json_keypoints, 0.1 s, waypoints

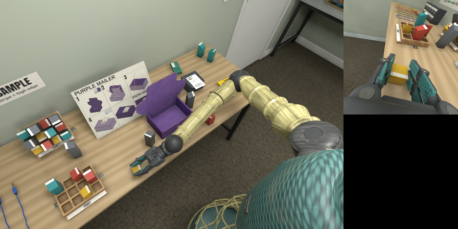R 651 -35 63, 55 63 -55, 75 -66 0, 39. Base. Camera 391 220 1053, 20 -52 -83, -91 -41 4
{"arm": {"points": [584.2, -109.9, 128.4, 628.7, -15.3, 62.6, 672.7, -54.2, 62.7]}, "base": [0.0, 0.0, 0.000]}

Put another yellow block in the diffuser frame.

{"arm": {"points": [590.3, -103.7, 154.6, 638.2, -12.2, 88.6, 675.5, -45.2, 88.7]}, "base": [0.1, 0.0, 0.001]}
